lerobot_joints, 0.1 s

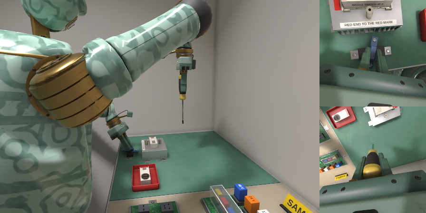R joints 130 9 -111 65 -89 109 -125, 555 -56 309, -4 3 -100, 65 76 -1, 29. L joints 55 58 -71 130 72 -71 -142, 415 154 33, 30 -40 -87, -79 -61 1, 14. Torso joints 281. Base. Camera -21 -577 388, 64 74 -19, 75 -66 -3
{"right_j1.pos": 129.8, "right_j2.pos": 9.4, "right_j3.pos": -111.5, "right_j4.pos": 64.9, "right_j5.pos": -89.1, "right_j6.pos": 109.1, "right_j7.pos": -125.0, "right_grip.pos": 26, "left_j1.pos": 55.3, "left_j2.pos": 58.4, "left_j3.pos": -70.8, "left_j4.pos": 130.0, "left_j5.pos": 71.6, "left_j6.pos": -71.0, "left_j7.pos": -142.3, "left_grip.pos": 13, "t1.pos": 280.8, "forward.pos": 0.0, "left.pos": 0.0, "turn_left.pos": 0.0}

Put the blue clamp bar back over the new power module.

{"right_j1.pos": 129.8, "right_j2.pos": 9.4, "right_j3.pos": -111.5, "right_j4.pos": 64.9, "right_j5.pos": -89.1, "right_j6.pos": 109.1, "right_j7.pos": -125.0, "right_grip.pos": 0, "left_j1.pos": 56.3, "left_j2.pos": 58.9, "left_j3.pos": -70.5, "left_j4.pos": 131.0, "left_j5.pos": 73.0, "left_j6.pos": -71.9, "left_j7.pos": -141.7, "left_grip.pos": 11, "t1.pos": 280.9, "forward.pos": -0.1, "left.pos": -0.1, "turn_left.pos": 0.0}
